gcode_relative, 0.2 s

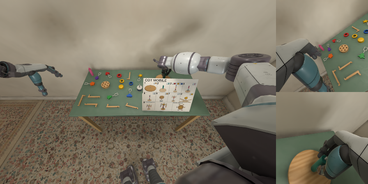R 724 -534 99, 4 -1 -100, 29 -96 2, 21, tips 20 38 153, 34 80 154, 9 78 155. L 661 333 362, 1 0 -100, -92 39 0, 119, tips 22 14 152, 30 -130 154, 6 -130 154. Base. Head -20 54. Camera 147 -24 775, 55 -20 -81, -34 -94 0

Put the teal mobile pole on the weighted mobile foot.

T1 G91 G1 X-1.0 Y-2.2 Z0.5 A-0.3 B0.2 C19.9 S22.0
T1 M100 (thumb) 0.4 -2.0 1.1
T1 M100 (index) 0.0 1.0 0.0
T1 M100 (middle) -0.1 1.8 -0.3
